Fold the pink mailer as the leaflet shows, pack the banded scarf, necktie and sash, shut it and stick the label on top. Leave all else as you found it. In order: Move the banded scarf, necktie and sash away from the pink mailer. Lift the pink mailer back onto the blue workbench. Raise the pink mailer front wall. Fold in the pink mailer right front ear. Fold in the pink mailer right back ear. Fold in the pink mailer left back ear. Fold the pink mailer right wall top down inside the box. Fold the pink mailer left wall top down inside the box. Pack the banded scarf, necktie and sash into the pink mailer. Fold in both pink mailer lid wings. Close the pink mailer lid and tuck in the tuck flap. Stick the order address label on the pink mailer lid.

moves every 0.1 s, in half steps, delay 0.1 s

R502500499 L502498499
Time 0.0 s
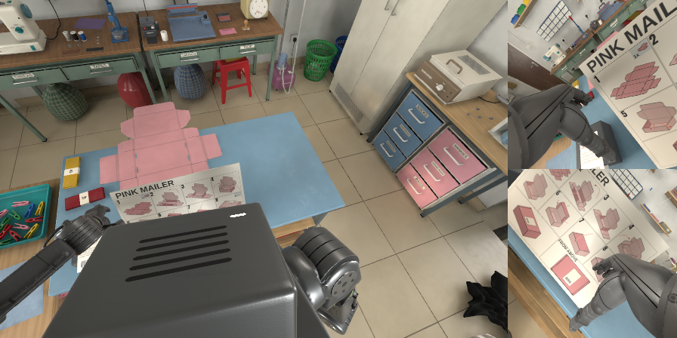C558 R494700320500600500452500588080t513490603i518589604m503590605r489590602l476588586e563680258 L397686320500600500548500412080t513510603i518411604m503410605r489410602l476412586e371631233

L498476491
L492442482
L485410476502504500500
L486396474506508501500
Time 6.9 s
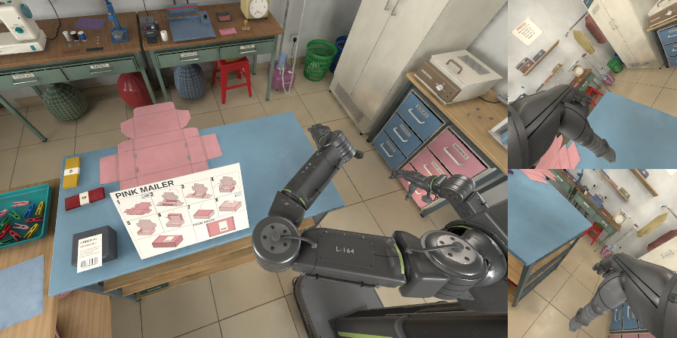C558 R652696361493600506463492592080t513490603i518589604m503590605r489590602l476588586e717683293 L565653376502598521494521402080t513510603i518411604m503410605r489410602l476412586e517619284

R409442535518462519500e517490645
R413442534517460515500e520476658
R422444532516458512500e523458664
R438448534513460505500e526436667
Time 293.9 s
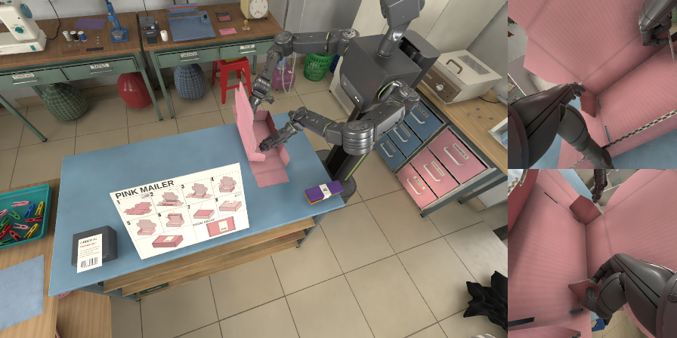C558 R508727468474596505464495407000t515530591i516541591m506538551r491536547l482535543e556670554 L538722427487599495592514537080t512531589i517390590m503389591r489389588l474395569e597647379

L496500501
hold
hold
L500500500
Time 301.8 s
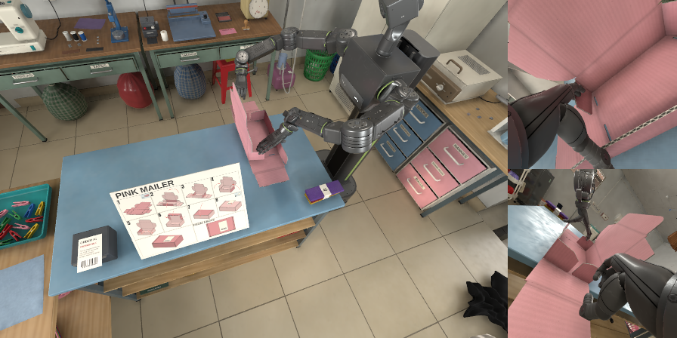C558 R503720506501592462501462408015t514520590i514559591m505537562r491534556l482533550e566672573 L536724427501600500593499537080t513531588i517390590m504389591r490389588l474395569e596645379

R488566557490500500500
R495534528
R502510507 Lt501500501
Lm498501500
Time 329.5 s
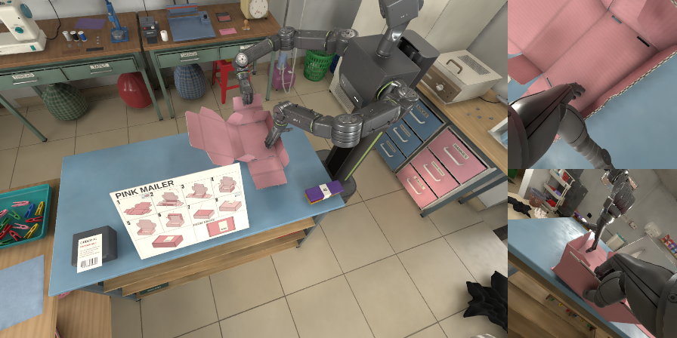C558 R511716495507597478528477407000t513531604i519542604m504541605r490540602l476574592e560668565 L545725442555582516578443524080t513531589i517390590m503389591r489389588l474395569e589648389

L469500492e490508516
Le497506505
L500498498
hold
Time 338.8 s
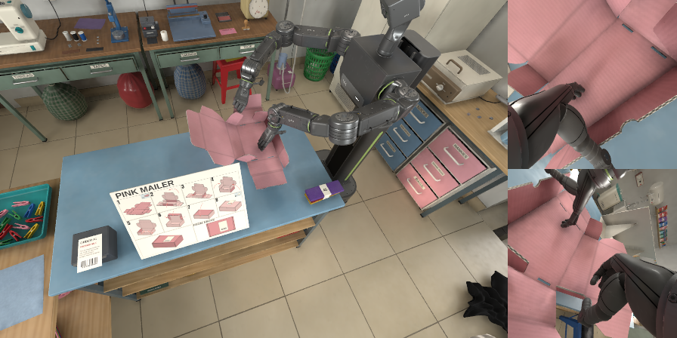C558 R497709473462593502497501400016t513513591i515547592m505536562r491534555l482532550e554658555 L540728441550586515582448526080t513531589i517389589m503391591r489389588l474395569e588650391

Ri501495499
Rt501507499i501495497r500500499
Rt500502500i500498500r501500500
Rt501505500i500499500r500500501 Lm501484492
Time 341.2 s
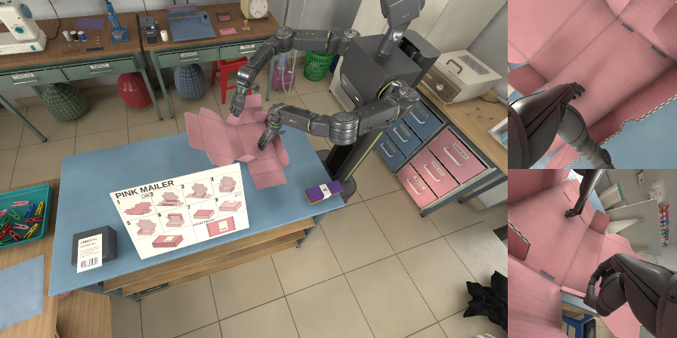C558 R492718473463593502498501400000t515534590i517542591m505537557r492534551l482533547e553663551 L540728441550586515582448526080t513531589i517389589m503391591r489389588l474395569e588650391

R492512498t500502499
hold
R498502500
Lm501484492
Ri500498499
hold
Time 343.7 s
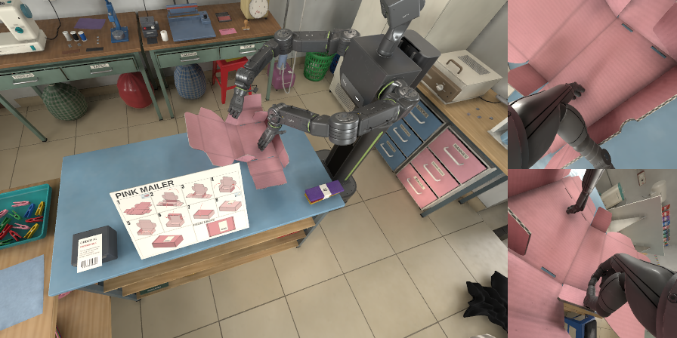C558 R491720473463593502498501400000t514533590i517542591m505537557r492535551l482534546e553665549 L540728441550585515582448525080t513531589i517389589m503391590r489389588l474395569e588650391

hold
Lm501485493
hold
Rt501502499
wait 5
R504488499t500502499i500499499
R509476498t499495502i499506501m500499502r500500501l501500501 Lm501485494
R513466499501500502500t499486501i498517501m500499504r500499502l500500501
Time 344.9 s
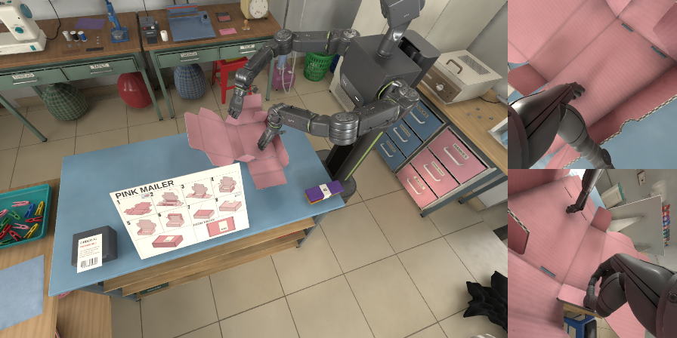C558 R491720473463593502498501400000t515533590i517542591m505537557r492535551l482534546e553664549 L540728441550585515582448525080t513531589i517389589m503391590r489389588l474395569e588650391

R512464503t498481500i497522500m500500505r500499504l500500501e500472516
R510466509t499486499r500499503l500500501
R507468514t499492500l500500501 Lm501485493
R503478513t500497500r500500501l500499502
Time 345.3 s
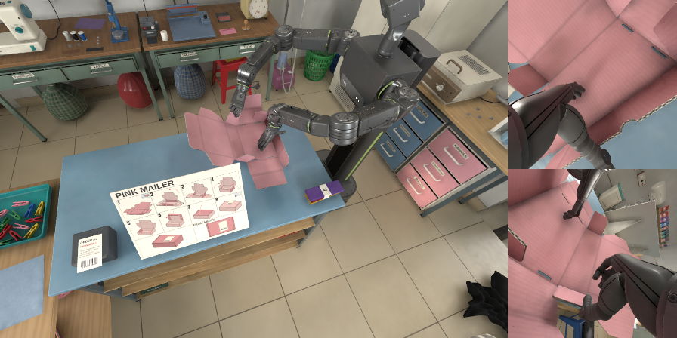C558 R493713474462592503498502400023t513515591i514564592m505537562r492533555l482534548e553659553 L540728441550586515582448525080t513531589i517389589m503391591r489389588l474395569e588650391

hold
hold
hold
R493512504
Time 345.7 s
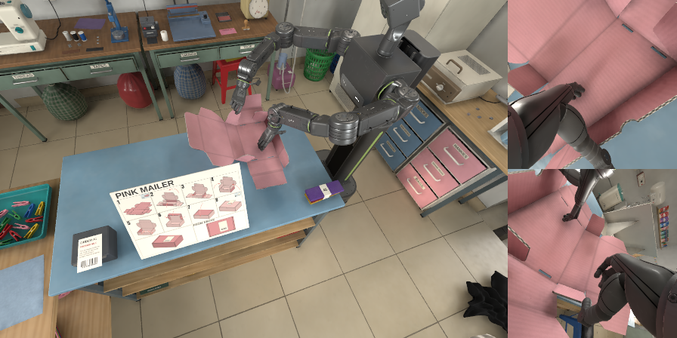C558 R493711475462593503498502400025t513513591i514565591m505537563r492533555l482533550e554659554 L540728441550586515582448526080t513531589i517389589m503391591r489389588l474395569e588650391

R487520511
R482530514
R481534510 Lm501485492
R483536504
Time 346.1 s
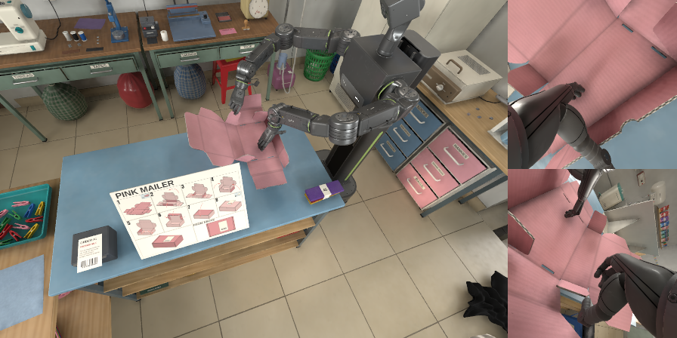C558 R491715478462593502498502400025t513513591i514565591m505537563r492533555l482533550e554661554 L540728441550586515582448526080t513531589i517389589m503391591r489389588l474395569e588650391

R484536496
R491528485
R500518475
R506508467
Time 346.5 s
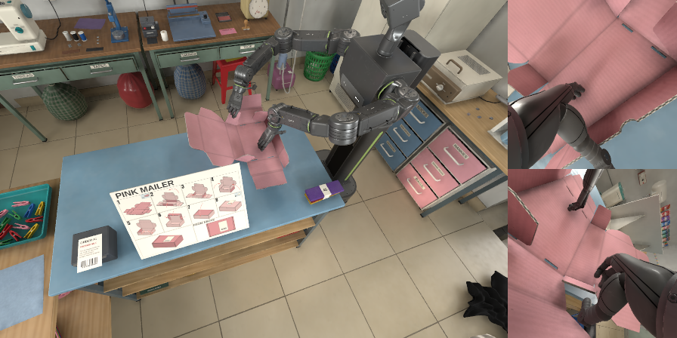C558 R489720477463593503498502400025t513513591i514565591m505537563r492533555l482533550e553664551 L540728441550585515582448525080t513531589i517389589m503391590r489389588l474395569e588650391

R509504463
R507502473 Lm501485493
hold
Lm501485494
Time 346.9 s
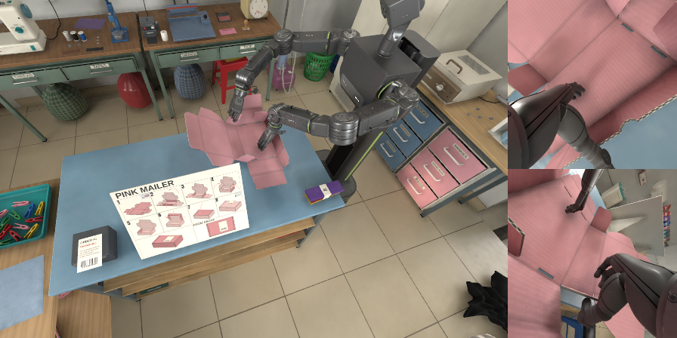C558 R491720471462593503498502400025t513513591i514565591m505537563r492533555l482533550e553664548 L540728441550585515582448525080t513531589i517389589m503391590r489389588l474395569e588650391

hold
hold
Rt501505500i500495500
hold
Ri500495500
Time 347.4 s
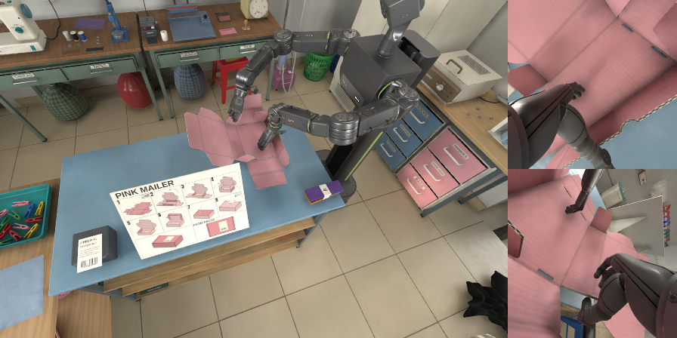C558 R491720471462593503498502400020t514516591i514562591m505537563r492533555l482533550e553664548 L540728441550586515582448525080t513531589i517389589m503391591r489389588l474395569e588650391

Ri501495500
Ri501495500
Rt500501499i501495500
Rt500503499i500495500
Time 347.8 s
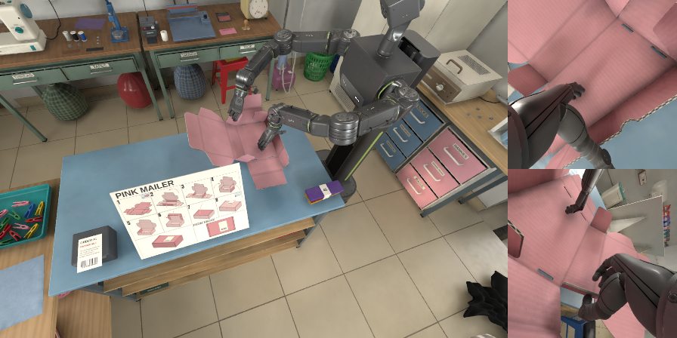C558 R491720471462593503498502400016t514518591i515557591m505537563r492533555l482533550e553664548 L540728441550586515582448525080t513531589i517389589m503391591r489389588l474395569e588650391

Rt500504500i500495500
Rt500504500i500495500
Rt501504500i501495500
Rt501504500i501495500
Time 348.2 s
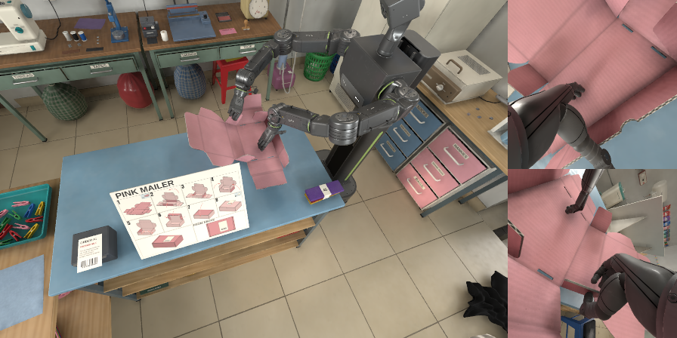C558 R491720471462593503498502400009t514522590i515551592m505537563r492533555l482533550e553664548 L540728441550586515582448525080t513531589i517389589m503391591r489389588l474395569e588650391

Rt500504500i500495500
Rt500504500i500495500
Rt500504500i501495500 Lm502485493
hold
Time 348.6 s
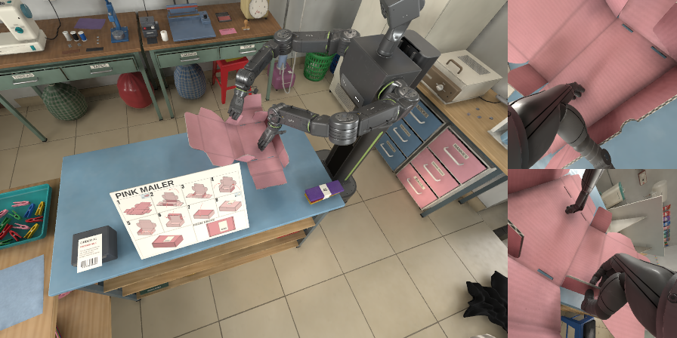C558 R491720471462593503498502400001t515527591i516545592m505537563r492533555l482533550e553664548 L540728441550586515582448525080t513531589i517389589m503391591r489389588l474395569e588650391

Rt500499500i500499500
Rt501505497i501496497m500500499r500500499l501500500
Rt501513493i502489492m500500497r500500498l501501498
Rt501514492i502488491r500500497
Rt501512494m500500497
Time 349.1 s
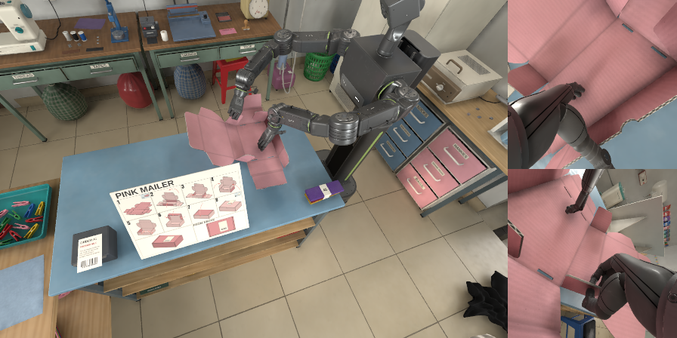C558 R491720471462593503498502400000t514529590i517542591m505537560r492533554l482534548e553664548 L540728441550586515582448526080t513531589i517389589m504391591r489389588l474395569e588650391

Rt502514492i502487490m500500497r500500498l500500498 Lm501484492
R498500500i503487490r500500498
Rt503517491i503485488m500500497r500500498l500500498
Rr500500498l500500498
Rt503519489i504483486m500500498r500500498
Rt504521486i505481483m500500498r500500498l500501498
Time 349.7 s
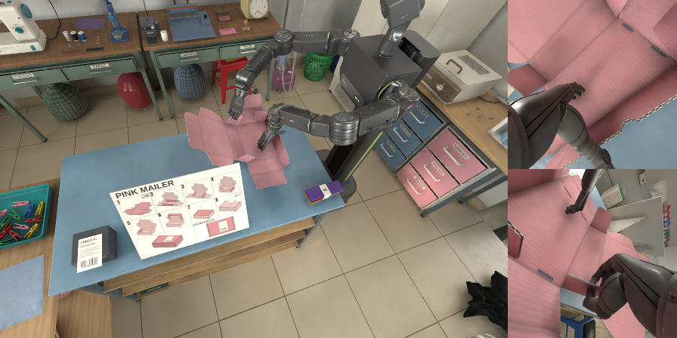C558 R491720471462593502498502400000t514530590i516542591m505538556r492533550l482534545e553664548 L540728441550586515582448525080t513531589i517389589m504391591r489389588l474395569e588650391

Ri505480482m500500498r500501498
Rm500500498
R506502501500502498500m500500498l500501499
R520502503499506496500 Lm500484492
R532504504498508493500r499501499e504486524
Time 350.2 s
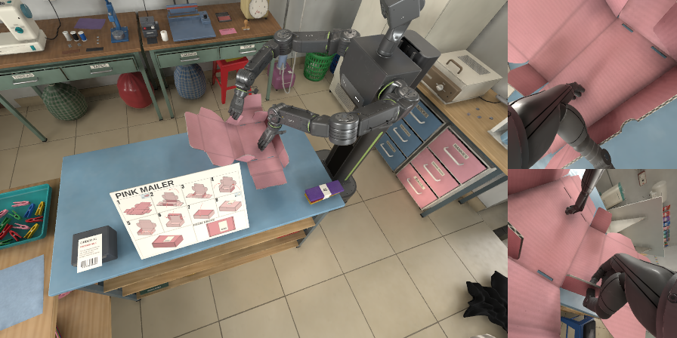C558 R491720471463593502498502400000t514530590i516542592m505538553r492534548l482535543e553664548 L540728441550586515582448525080t513531589i517389589m504391591r489389588l474395569e588650391

R540506506496510493500
R542512504496510491500
R542516504496512491500
R538520503494512490500
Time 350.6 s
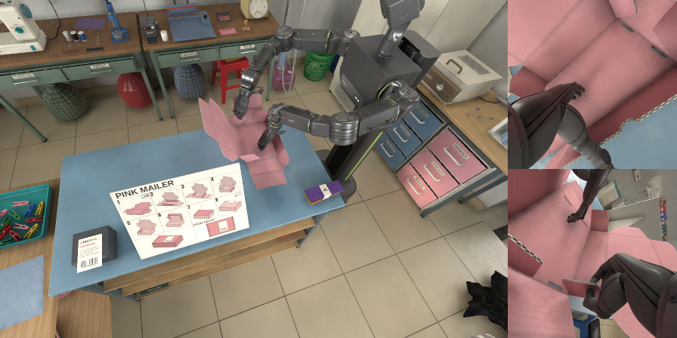C558 R499721472467594502492499400000t514530591i516542591m505538553r491535547l482535543e554662553 L540728441550586515582448525080t513531589i517389589m503391591r489389588l474395569e588650391

R538524503494512490500t504522484r500501500
R534528502494510490500
R532532502496510491500
R527528500496508493500
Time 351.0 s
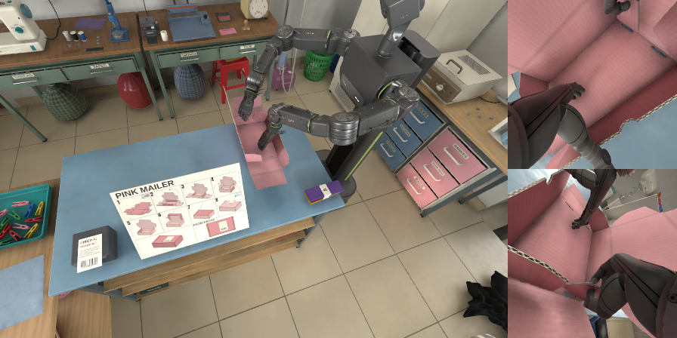C558 R505724472471596500486496401000t513530591i516542591m505538553r491536547l482535543e555664556 L540728441550586515582448525080t513531589i517389589m503391591r489389588l474395569e588650391

R516520500
hold
Lm501484492
Rt507522483i505481484
hold
R502508499
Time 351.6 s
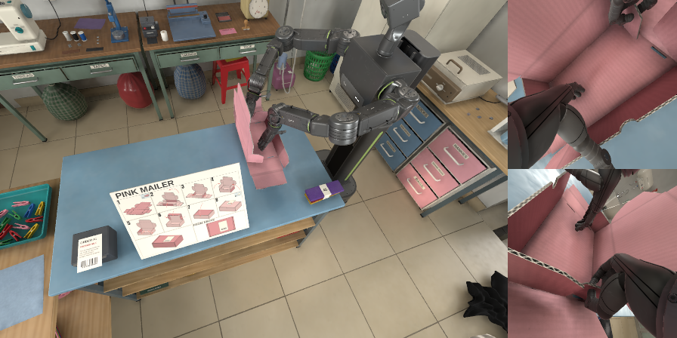C558 R507727472473596499483494402000t512530591i516542591m505538552r491536547l482535543e556665557 L540728441550586515582448525080t513531589i517389589m503391591r489389588l474395569e588650391

R502512499
hold
R502514500
hold
R502516500
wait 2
L502484499
L502448499
Rt506521484i505481483 L501418496503500495500
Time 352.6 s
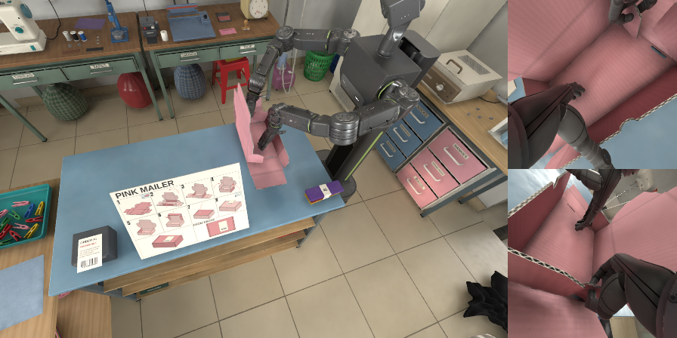C558 R507727472473596499483494402000t512530591i516542591m505538552r491536547l482535543e556665557 L541727441550585515581448525080t513531589i517389589m504387590r489389588l474395569e588650391

L502408492500500502500m500507504e513434489
R504512501 L504434484494498515500m499511507
L504468476489498526500m499511506
L503496472487496536500m500507503
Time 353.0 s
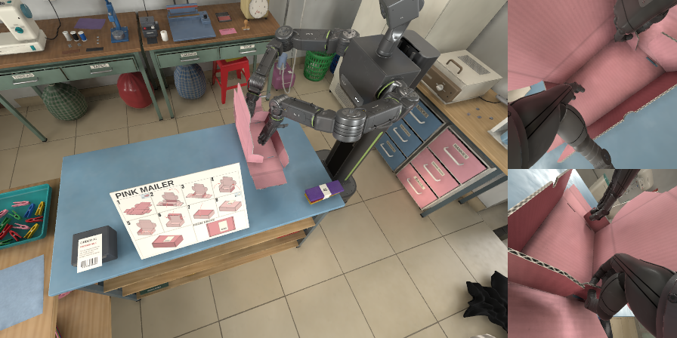C558 R507727472473596499483495402000t512530590i516541590m505538552r491536547l482535543e556665558 L541714440549586515582449526080t513531589i517389589m504382588r489389588l474395569e590641388

L503504470486496538500
R502514500 L505508470486496540500
L505508470486496540500
L505508470486498540500e517492482
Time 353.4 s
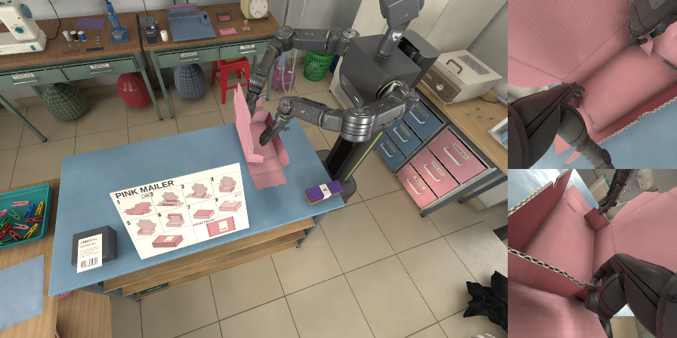C558 R507727472473596499483495402000t512530590i516541590m505538552r491536547l482535543e556665558 L540714434526596508591473532080t513531589i517389589m504389591r489389588l474395569e595636383

L503510470486498540500e515498483
L503510470486496540500e513506483
L503514472486496540500e511514482
L500532477489496534500
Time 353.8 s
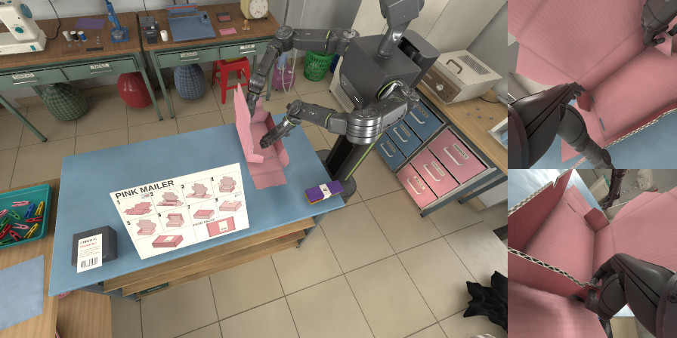C558 R507727472473596499483495402000t512530590i516541590m505538552r491536547l482535543e556665558 L540716428502600500594499534080t513531589i517389589m504389591r489389588l474395569e598636379

L495548480492498525500
L489540487
L484520492
L481504495500500498500
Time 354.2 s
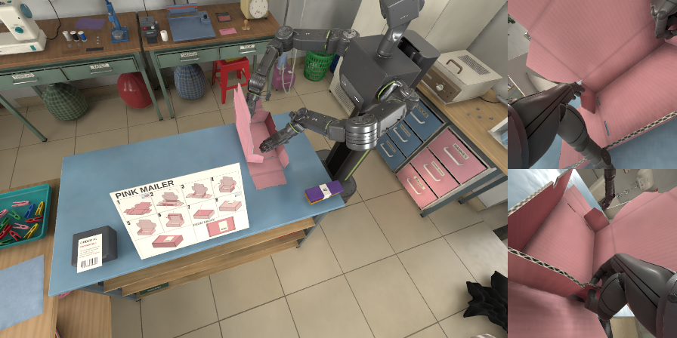C558 R507727472473596499483495402000t512530590i516541590m505538552r491536547l482535543e556665558 L539722425488599495593513535080t513531589i517389589m504389591r489389588l474395569e597642379

L481500495503500495500
L481500495504500493500
L481500495504500493500
L481502495502500492500
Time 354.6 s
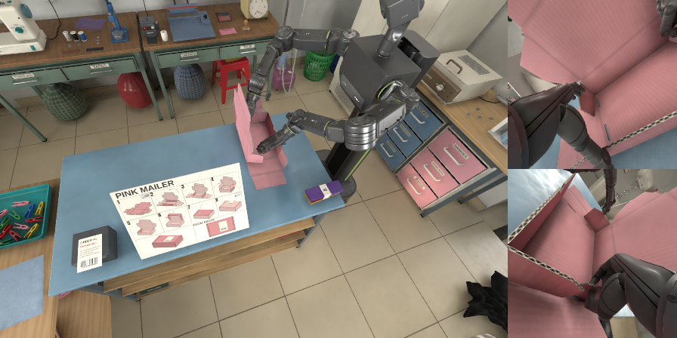C558 R507727472473596499483495402000t512530590i516541590m505538552r491536547l482535543e556665558 L536722424491599497593510535080t513531589i517389589m504389591r489389588l474395569e597642379

L481502495504500493500e494492509
L486502497e494494509
L492500498
hold
